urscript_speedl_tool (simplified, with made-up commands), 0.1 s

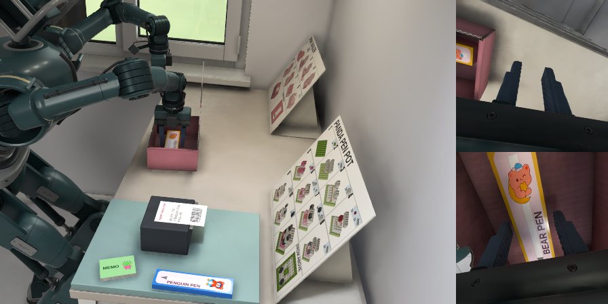R -127 718 1256, -1 100 1, 100 1 3, 55. L -196 607 1454, 1 100 1, -11 -1 99, 28. Base. Camera 1534, 4 51 86, 100 -8 0

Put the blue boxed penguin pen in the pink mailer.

right: speedl(in_tool([0.000, 0.000, 0.000, 0.00, 0.00, 0.00]), a=5)
right: rq_move(128)
left: speedl(in_tool([0.000, 0.000, 0.000, 0.00, 0.00, 0.00]), a=5)
left: rq_move(190)
set_base([0.000, 0.000, 0.00])
